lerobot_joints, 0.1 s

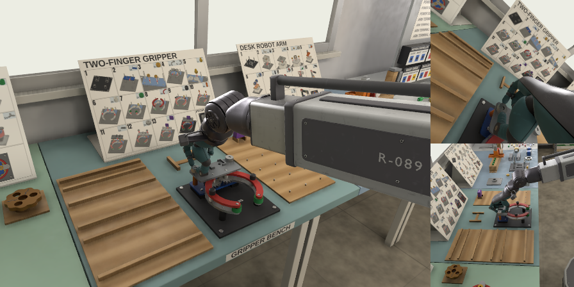R joints -9 78 62 -11 -42 18, 684 91 64, 0 0 -100, 100 -5 0, 2, tips 14 32 104, 19 64 103, 6 33 77, -8 30 70, -18 31 63. Torso joints 637. Base. Camera 83 401 510, 75 -45 -48, -49 -87 5
{"j1.pos": -8.9, "j2.pos": 77.6, "j3.pos": 62.2, "j4.pos": -11.0, "j5.pos": -41.8, "j6.pos": 17.8, "grip.pos": 2, "thumb_x.pos": 14.1, "thumb_y.pos": 31.9, "thumb_z.pos": 104.1, "index_x.pos": 19.5, "index_y.pos": 64.4, "index_z.pos": 103.5, "middle_x.pos": 6.3, "middle_y.pos": 33.0, "middle_z.pos": 76.7, "ring_x.pos": -7.7, "ring_y.pos": 29.6, "ring_z.pos": 70.4, "little_x.pos": -17.6, "little_y.pos": 30.8, "little_z.pos": 62.5, "t1.pos": 637.2, "forward.pos": 0.0, "left.pos": 0.0, "turn_left.pos": 0.0}

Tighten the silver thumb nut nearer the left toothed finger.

{"j1.pos": -3.8, "j2.pos": 77.6, "j3.pos": 70.4, "j4.pos": 14.6, "j5.pos": -42.6, "j6.pos": -23.5, "grip.pos": 10, "thumb_x.pos": 14.6, "thumb_y.pos": 26.9, "thumb_z.pos": 104.1, "index_x.pos": 18.5, "index_y.pos": 69.8, "index_z.pos": 105.0, "middle_x.pos": 6.3, "middle_y.pos": 33.5, "middle_z.pos": 79.7, "ring_x.pos": -8.3, "ring_y.pos": 30.1, "ring_z.pos": 71.8, "little_x.pos": -17.4, "little_y.pos": 30.8, "little_z.pos": 64.7, "t1.pos": 637.2, "forward.pos": 0.1, "left.pos": -0.1, "turn_left.pos": 0.0}
